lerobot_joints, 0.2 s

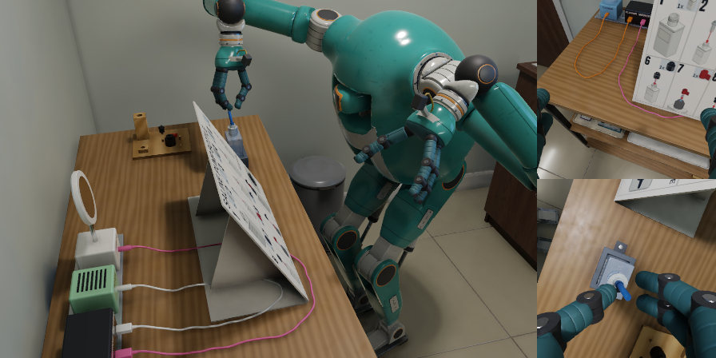R joints 115 73 -62 121 103 -84 66, 449 -115 990, 14 22 -97, 97 16 18, 16, tips 0 -17 146, 12 16 147, -12 16 147. L joints 7 69 68 141 -102 94 -60, 393 434 1056, 79 4 -61, 3 -100 -3, 126, tips 0 75 145, 12 -74 147, -12 -74 147. Torso joints 388. Base. Camera 932 1006 1542, -39 -74 -55, -88 47 -2
{"right_j1.pos": 114.7, "right_j2.pos": 72.6, "right_j3.pos": -62.4, "right_j4.pos": 120.6, "right_j5.pos": 103.5, "right_j6.pos": -84.2, "right_j7.pos": 66.3, "right_grip.pos": 13, "right_thumb_x.pos": 0.0, "right_thumb_y.pos": -17.3, "right_thumb_z.pos": 145.6, "right_index_x.pos": 11.5, "right_index_y.pos": 15.8, "right_index_z.pos": 146.6, "right_middle_x.pos": -11.5, "right_middle_y.pos": 15.9, "right_middle_z.pos": 146.6, "left_j1.pos": 6.9, "left_j2.pos": 68.6, "left_j3.pos": 67.6, "left_j4.pos": 140.6, "left_j5.pos": -102.0, "left_j6.pos": 93.8, "left_j7.pos": -59.7, "left_grip.pos": 100, "left_thumb_x.pos": 0.0, "left_thumb_y.pos": 75.1, "left_thumb_z.pos": 145.4, "left_index_x.pos": 11.5, "left_index_y.pos": -74.1, "left_index_z.pos": 146.5, "left_middle_x.pos": -11.5, "left_middle_y.pos": -74.1, "left_middle_z.pos": 146.5, "t1.pos": 388.3, "forward.pos": 0.0, "left.pos": 0.0, "turn_left.pos": 0.0}

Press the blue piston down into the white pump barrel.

{"right_j1.pos": 115.9, "right_j2.pos": 70.3, "right_j3.pos": -63.5, "right_j4.pos": 119.6, "right_j5.pos": 102.6, "right_j6.pos": -87.5, "right_j7.pos": 63.5, "right_grip.pos": 13, "right_thumb_x.pos": 0.0, "right_thumb_y.pos": -17.6, "right_thumb_z.pos": 145.8, "right_index_x.pos": 11.5, "right_index_y.pos": 16.1, "right_index_z.pos": 146.6, "right_middle_x.pos": -11.5, "right_middle_y.pos": 17.0, "right_middle_z.pos": 147.0, "left_j1.pos": 6.9, "left_j2.pos": 68.6, "left_j3.pos": 67.7, "left_j4.pos": 140.6, "left_j5.pos": -102.0, "left_j6.pos": 93.8, "left_j7.pos": -59.7, "left_grip.pos": 100, "left_thumb_x.pos": 0.0, "left_thumb_y.pos": 75.2, "left_thumb_z.pos": 145.4, "left_index_x.pos": 11.5, "left_index_y.pos": -74.1, "left_index_z.pos": 146.5, "left_middle_x.pos": -11.5, "left_middle_y.pos": -74.1, "left_middle_z.pos": 146.5, "t1.pos": 388.3, "forward.pos": 0.0, "left.pos": 0.0, "turn_left.pos": 0.0}
